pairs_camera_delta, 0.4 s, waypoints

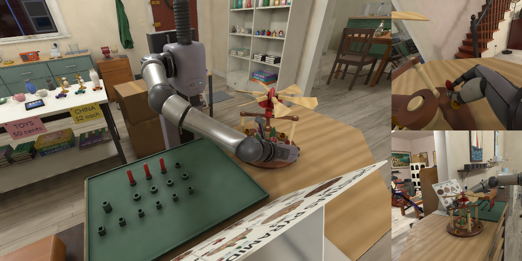R 311 56 625, 44 -4 90, 88 24 -42, 4, tips 12 26 105, 13 48 106, 5 37 58, -8 35 51. Base. Camera 485, -7 -84 -54

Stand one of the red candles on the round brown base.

position x=+2 y=+9 z=+4 rotation rx=+0.7 ry=-0.7 rz=+1.0 grip=-4 thumb thumb_x=+0 thumb_y=+5 thumb_z=-1 index index_x=+0 index_y=-4 index_z=-1 middle middle_x=+0 middle_y=+0 middle_z=+0 ring ring_x=+0 ring_y=+0 ring_z=+0 | base forward=+0 left=+0 turn_left=+0.0
